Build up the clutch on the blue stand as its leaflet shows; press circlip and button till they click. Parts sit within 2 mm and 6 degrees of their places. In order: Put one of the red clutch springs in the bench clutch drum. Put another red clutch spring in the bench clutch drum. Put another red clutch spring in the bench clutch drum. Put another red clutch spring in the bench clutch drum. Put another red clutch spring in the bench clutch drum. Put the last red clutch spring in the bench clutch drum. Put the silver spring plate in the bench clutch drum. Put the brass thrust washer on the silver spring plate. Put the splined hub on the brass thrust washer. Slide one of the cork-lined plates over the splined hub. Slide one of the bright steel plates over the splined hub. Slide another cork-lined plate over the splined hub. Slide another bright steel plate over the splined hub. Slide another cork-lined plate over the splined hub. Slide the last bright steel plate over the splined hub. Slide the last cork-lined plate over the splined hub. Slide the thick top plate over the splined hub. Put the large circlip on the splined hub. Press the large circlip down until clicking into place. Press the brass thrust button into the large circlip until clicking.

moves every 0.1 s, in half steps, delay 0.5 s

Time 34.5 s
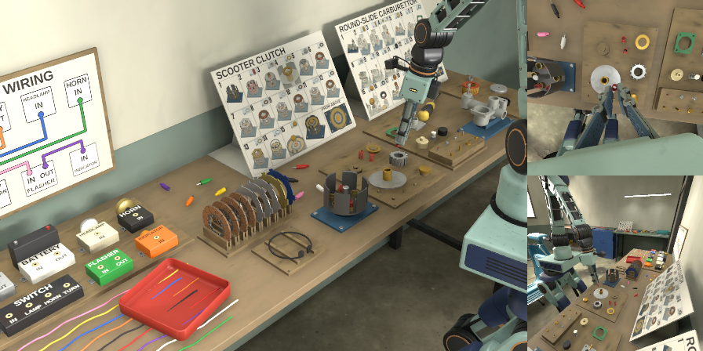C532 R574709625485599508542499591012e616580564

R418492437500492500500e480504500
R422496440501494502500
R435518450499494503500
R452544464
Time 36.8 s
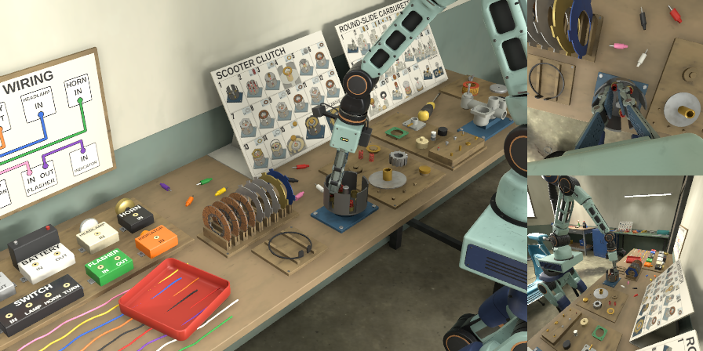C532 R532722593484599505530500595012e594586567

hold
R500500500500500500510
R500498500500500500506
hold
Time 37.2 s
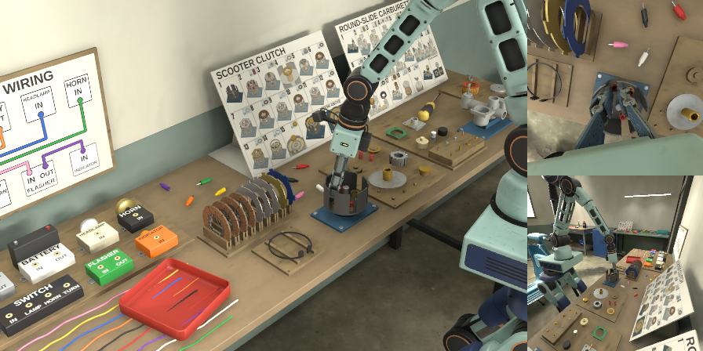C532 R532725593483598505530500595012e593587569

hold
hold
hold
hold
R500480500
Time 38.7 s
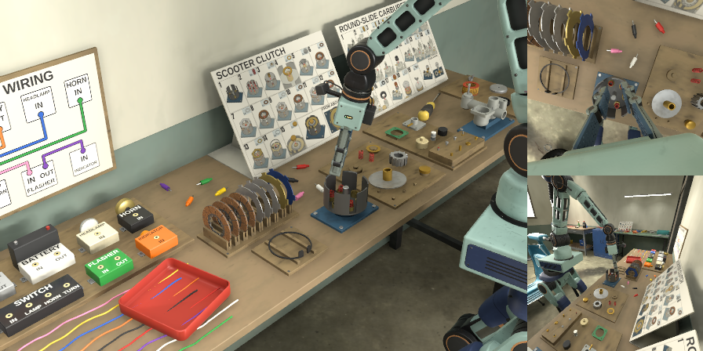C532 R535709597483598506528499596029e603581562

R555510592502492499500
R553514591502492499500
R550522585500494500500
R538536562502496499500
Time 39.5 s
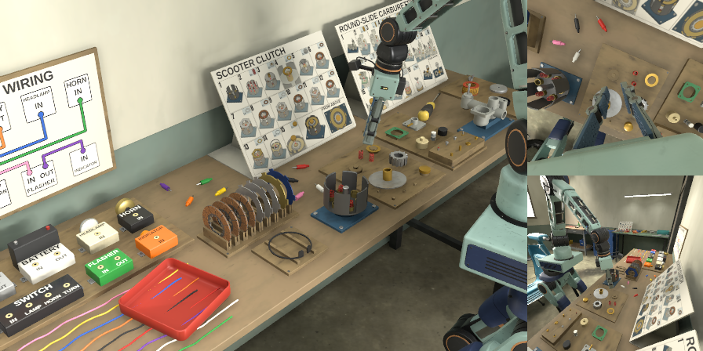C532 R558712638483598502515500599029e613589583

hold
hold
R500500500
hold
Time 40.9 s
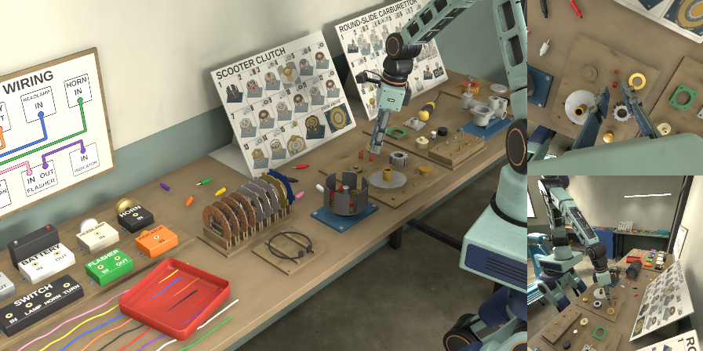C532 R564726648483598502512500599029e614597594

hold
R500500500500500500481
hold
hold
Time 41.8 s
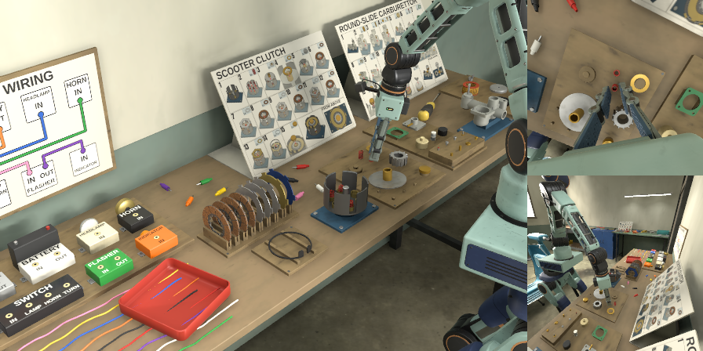C532 R563731647483598502512500599016e612600597

R500482500
R500460500
R498432496
R495414489500496500500
R483420466500486500500
R469438439500476500500
R460462424500468500500
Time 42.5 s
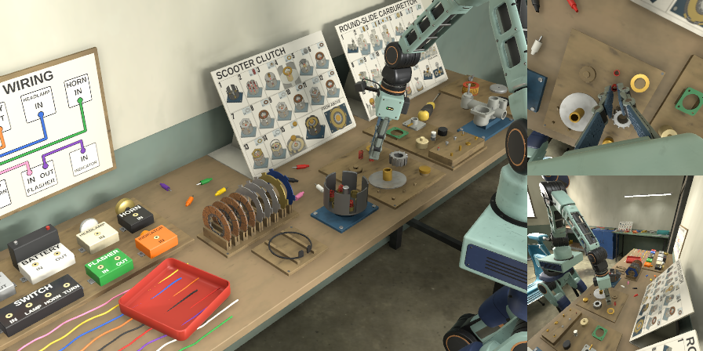C532 R563730647483598502512500599012e613599596

R457482416500464500500
R455490413497464499500
R455490413497464499500
R455490413498464501500
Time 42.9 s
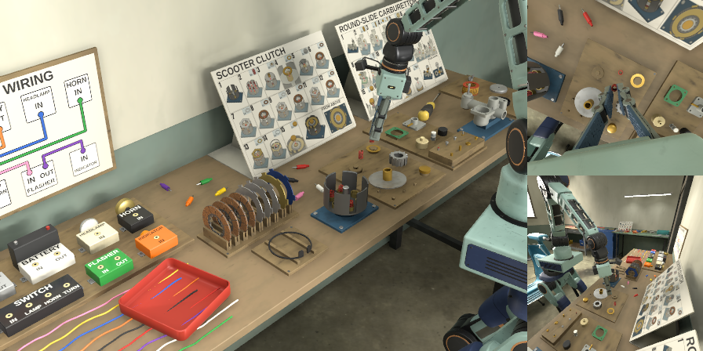C532 R562714644482598502508500600012e615592587

R455490413498464501500
R455490413500464500500e493492483
R455492413500464500500e491494484
R456490414498466501500
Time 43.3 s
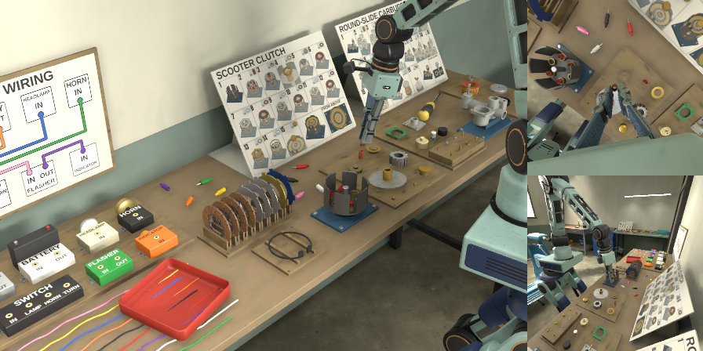C532 R553708626483598498482499598012e614586578

R459494415498466501500
R466518432498472501500
R477546451498480501500
R488560477498490501500
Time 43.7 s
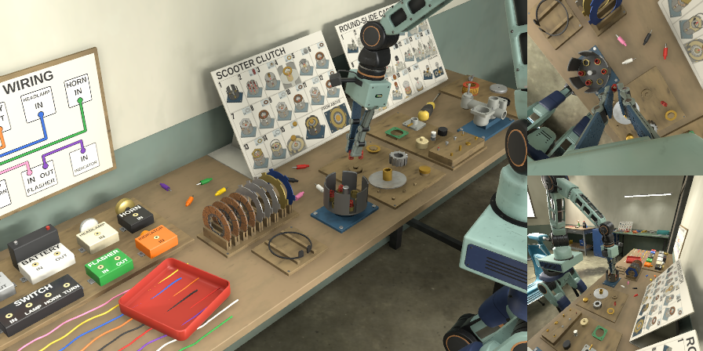C532 R543706607485599493456499590012e611584573

R497558493
R500544500
R500528500
R500512500
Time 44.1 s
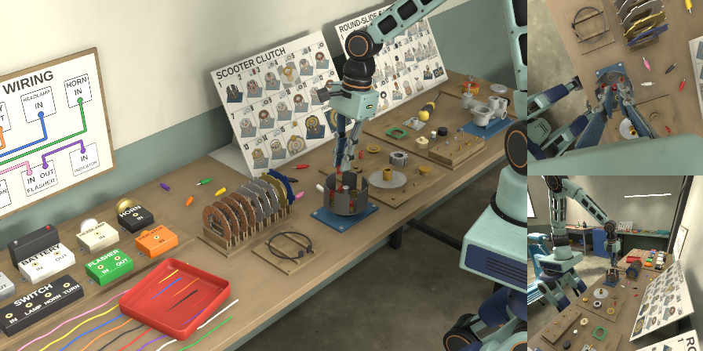C532 R535706589487599490436499576012e608583571

R500504500
hold
hold
hold
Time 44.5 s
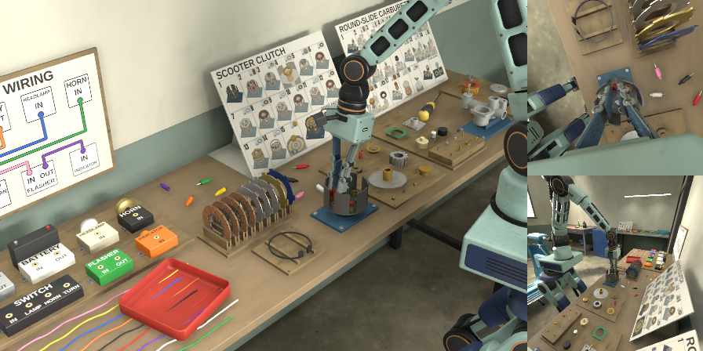C532 R533718586487598488432500573012e602588577

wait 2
R502508499
R504518498
R504522498
R501518502
R501514502
R500512500
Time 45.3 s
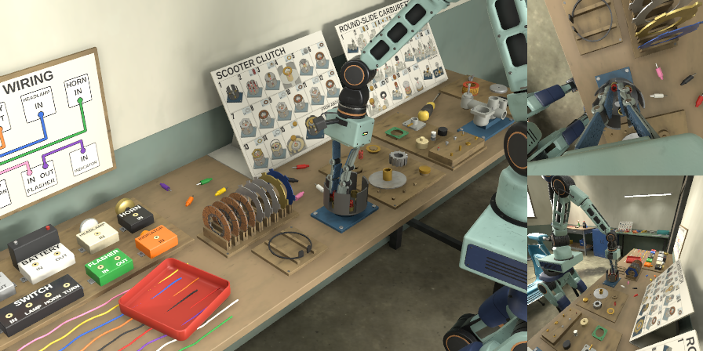C532 R533720586487598488432500574012e601589578

hold
hold
hold
R500500500500500500506
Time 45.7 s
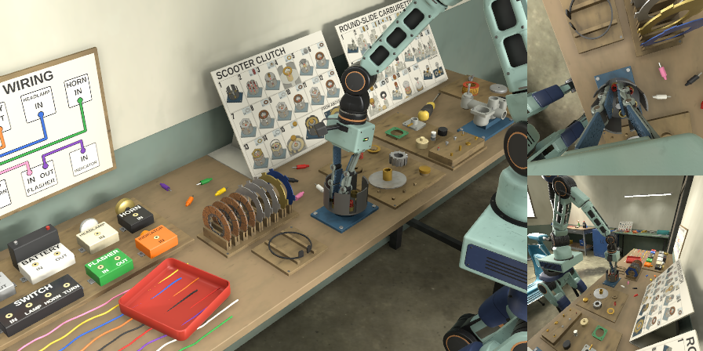C532 R534724586487598488432500574012e600590580

R500498500
hold
hold
hold
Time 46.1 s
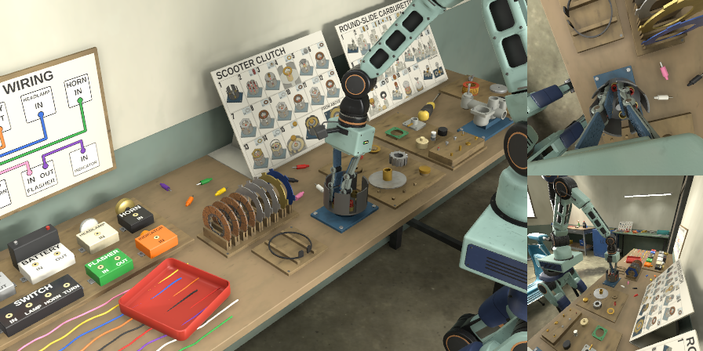C532 R534725586487598488432500574012e599591581

R500478500
R501454502500500500510
R504428509502500499500
R506418524503500497500
R518444557506500493500
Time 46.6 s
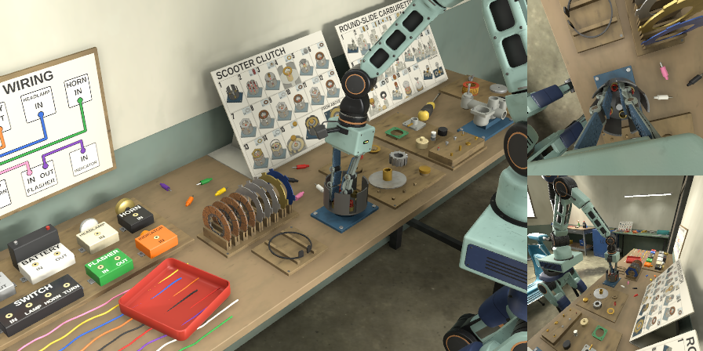C532 R534725586487598488432500574018e599591581

R528482590508500488500
R533504606510500487500
R534510607511500486500
R536510607511500486500
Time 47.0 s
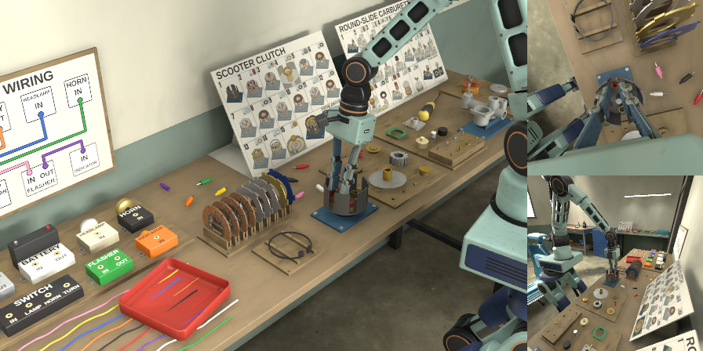C532 R534716587487599489432499574025e604587576

R536512609512500488500
R536512607514500487500
R536510607514500487500
R533514606512500488500e490532542
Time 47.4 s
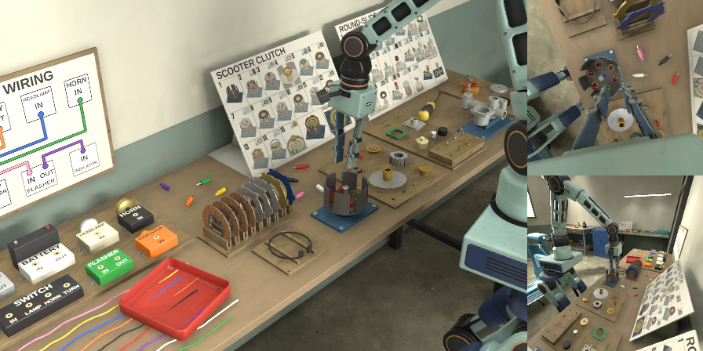C532 R539709604494600494432500574028e606586576

R532520599512500488500e490536542
R525538577511500491500
R513550545508500494500
R507544521
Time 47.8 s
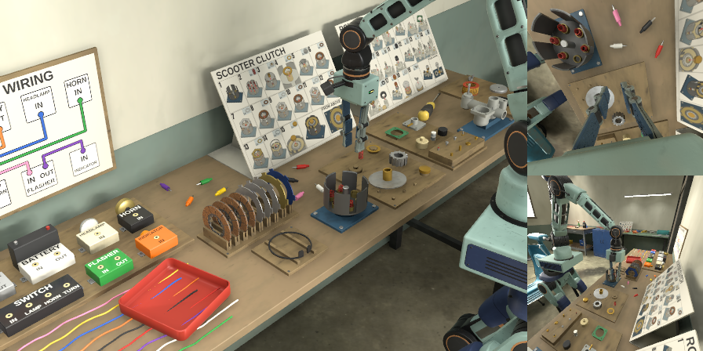C532 R547711627503600503432500574028e604592584

R502530506
R502516499
hold
hold
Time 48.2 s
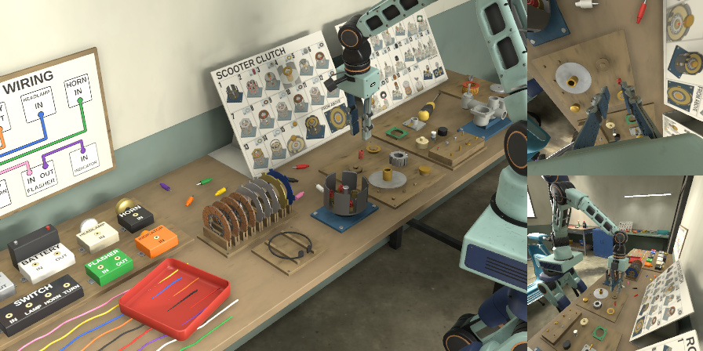C532 R553715647511599510432500574028e601599593

hold
hold
hold
hold
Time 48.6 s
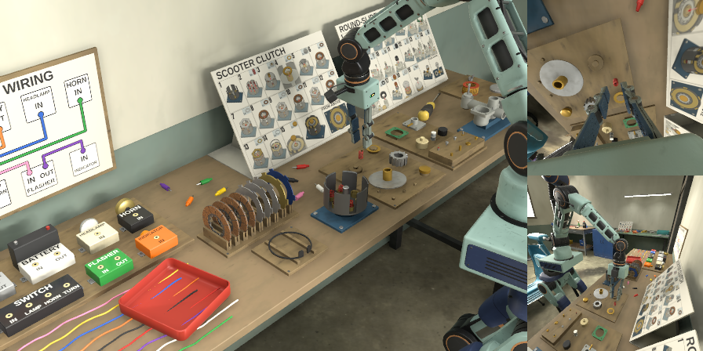C532 R554723650513599512432500574028e599603596

R497512499
R495526498
R495534498
R496534500
R498528501
R500518500
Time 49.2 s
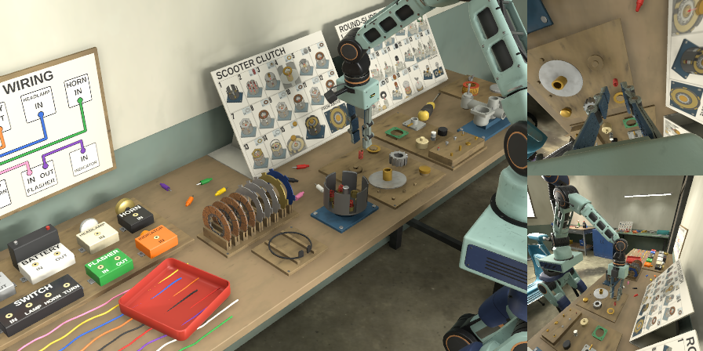C532 R554723650512598512432499574028e599603596

hold
hold
hold
R500500500499500498481
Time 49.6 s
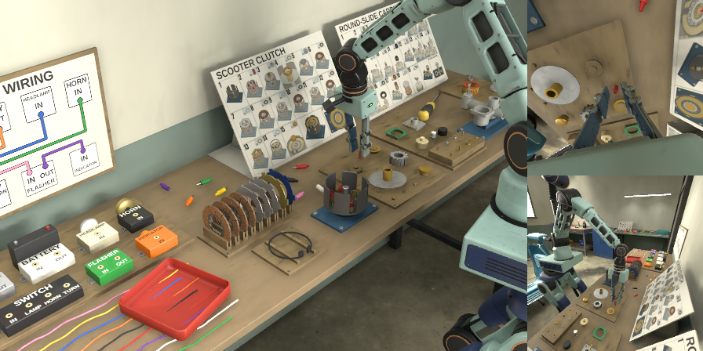C532 R553730650513598512432500574028e597606598

hold
hold
hold
hold
hold
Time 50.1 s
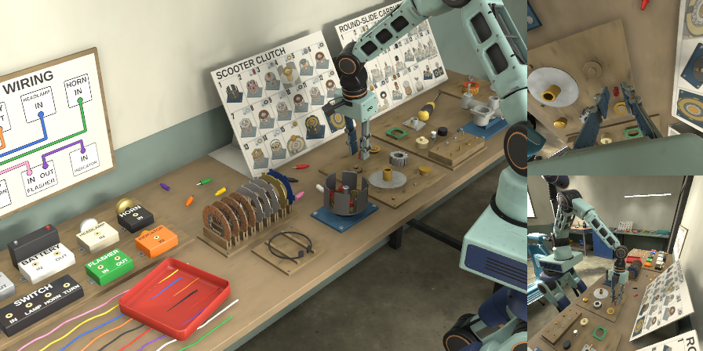C532 R553731650512598512432499574028e596607599

hold
hold
R500478500
R500454500
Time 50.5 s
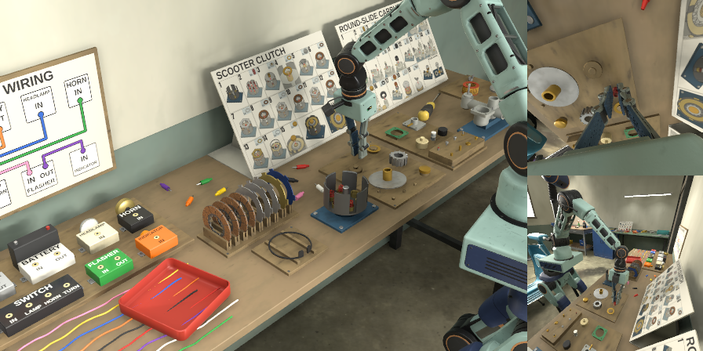C532 R553731650513598512432500574013e596607599

R499426494
R497410484
R491418454
R484442422498500501500
R481466401
R480480393
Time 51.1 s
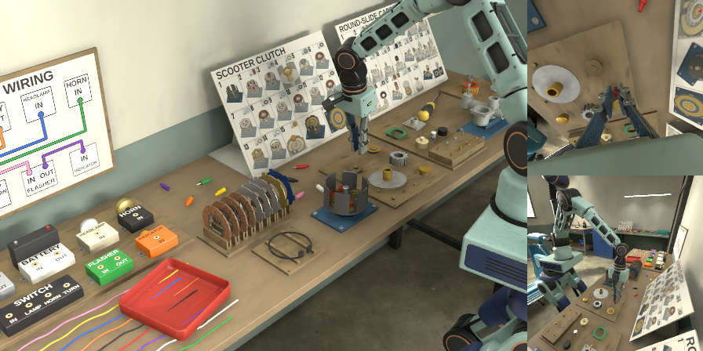C532 R553727650513598512432500574012e597605597

R479486391
R478488390
R478486390
R479490396
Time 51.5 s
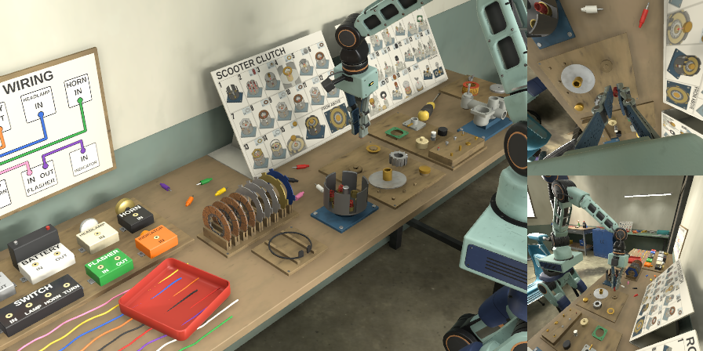C532 R551710640512598512432499574012e600594586

R482512410
R487536429e484504498
R492556462
R496562486
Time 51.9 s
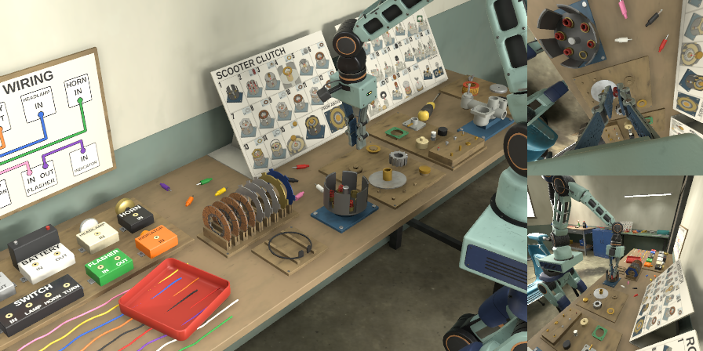C532 R547706616512598512432499574012e600587573

R499550498
R500532500
R502514499
R500504500
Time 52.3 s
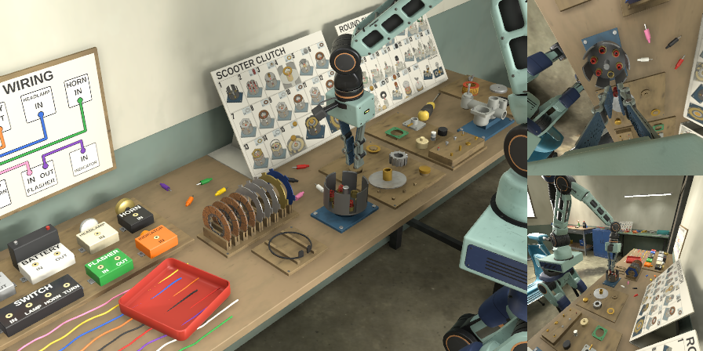C532 R543709597513598512432500574012e598584567

hold
hold
hold
hold
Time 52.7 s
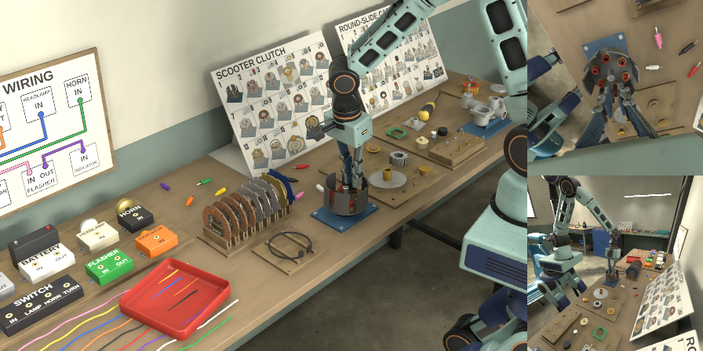C532 R543719595513598512432500574012e593588572

hold
R500508500
R501518502
R501522502
R500518500
R500514500
R500510500
R500506500
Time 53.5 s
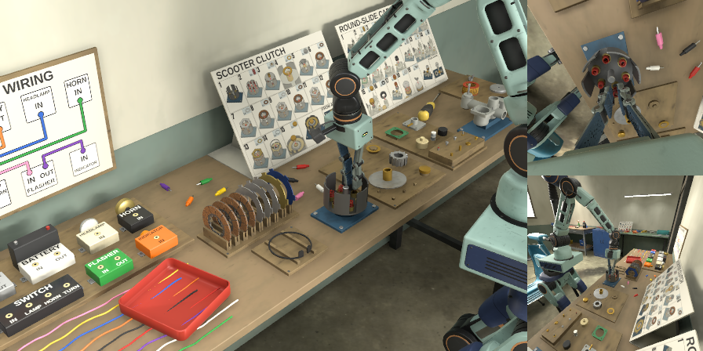C532 R543720595513598512432500574012e592589572

hold
hold
R500498500500500500510
R500498500500500500506
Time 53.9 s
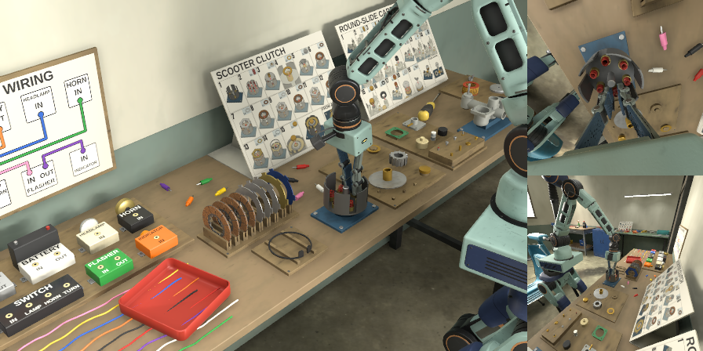C532 R543725595513598512432500574012e590590574

hold
hold
hold
R500482500
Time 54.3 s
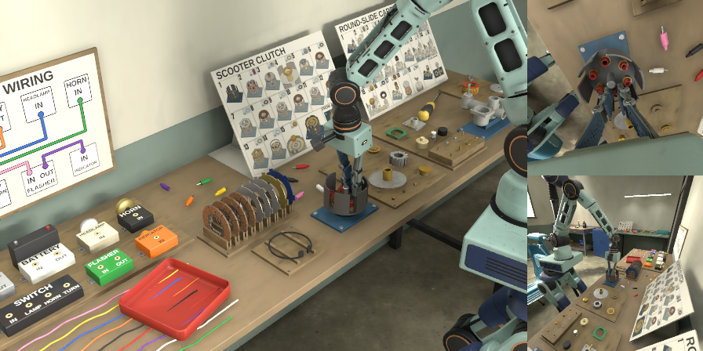C532 R543725595513598512432500574012e590591574

R500462500
R503438501
R508426508498504501526
R525440526496514502500
R542468547493526503500
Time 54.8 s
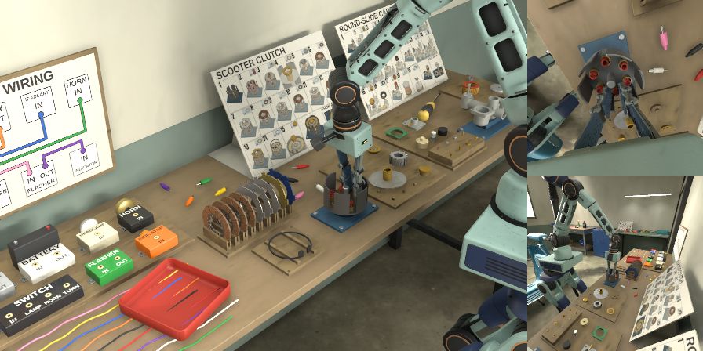C532 R543725595513598512432500574018e590591574

R552494558491532504500
R554508559493532503500
R556514558493532503500
R554514559493532503500
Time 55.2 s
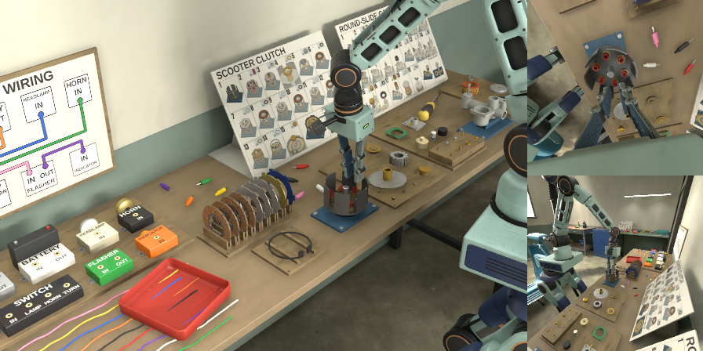C532 R544713596512599512433500574018e597585569

R553518557493532503500
R551526552493530503500
R536536539495522504500
R522544525499512503500
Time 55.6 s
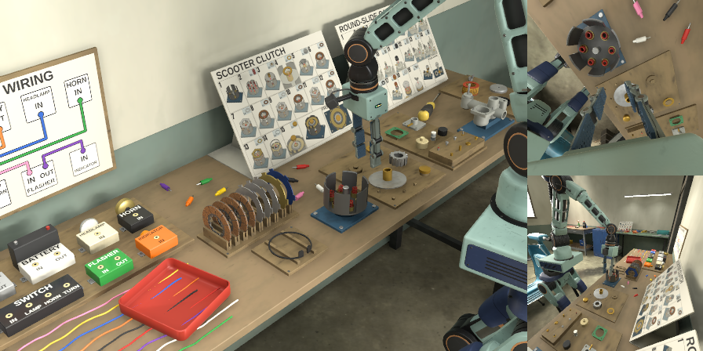C532 R554709607511599503451503587045e604584570

R510538509500504500500
R503524503
R500510500
hold
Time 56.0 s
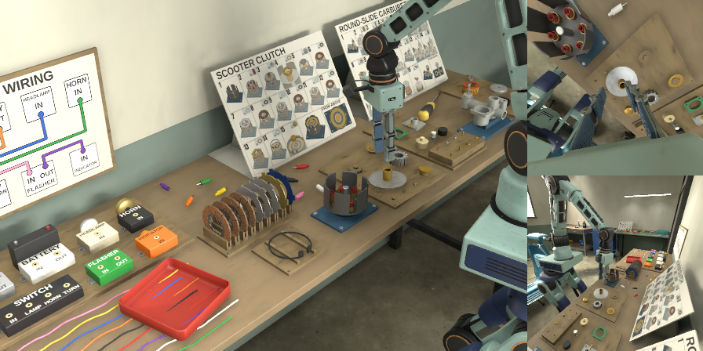C532 R565714619508600495473507596044e608587578

hold
hold
hold
hold
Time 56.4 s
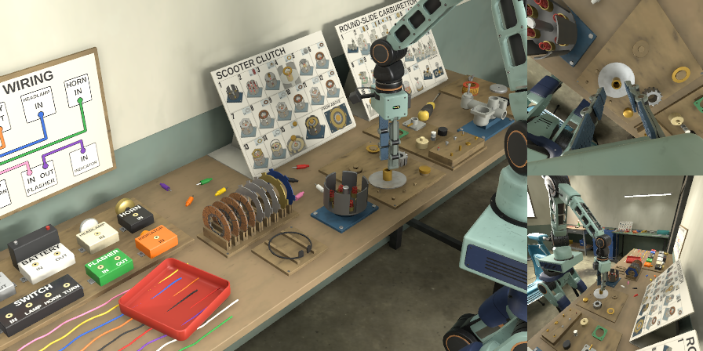C532 R568721622507600493478508597045e608590583

hold
R498512501
R496524502
R498532501
R500532500
R502526499498502501500
R500516500
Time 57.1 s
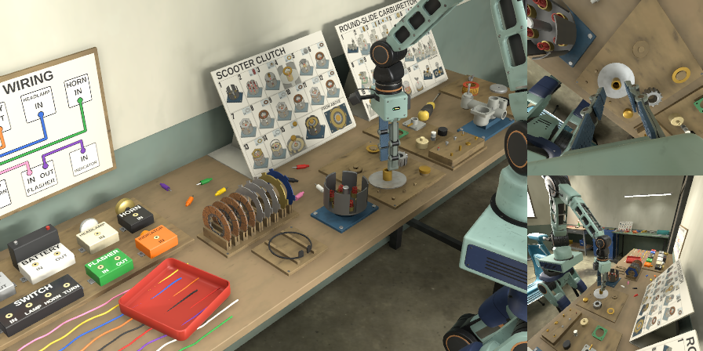C532 R568722622507600493478508597045e607590583

R500508500
hold
hold
R500498500500500500470
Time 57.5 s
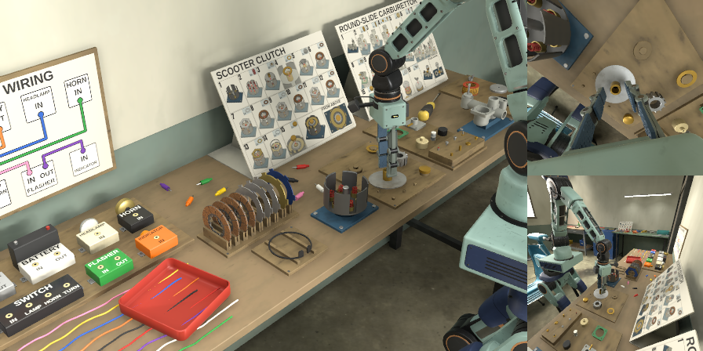C532 R568728622507600493478508597045e605593587

hold
R500500500
hold
hold
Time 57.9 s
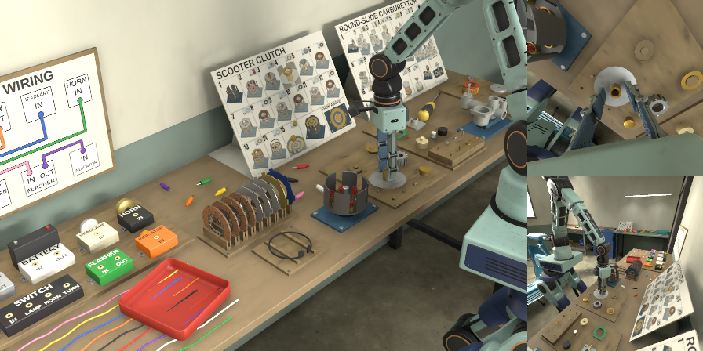C532 R568730622506600492479509597045e605595589

hold
hold
hold
hold
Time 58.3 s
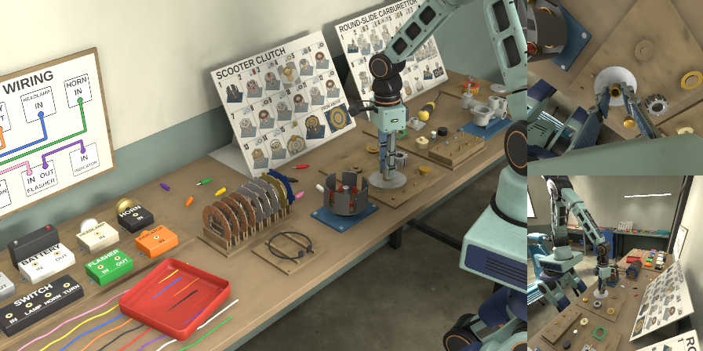C532 R568730622506600493479509597024e605594589

hold
R502502499
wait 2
R502484499
R502462499
R501430502
R498410501
R490402491
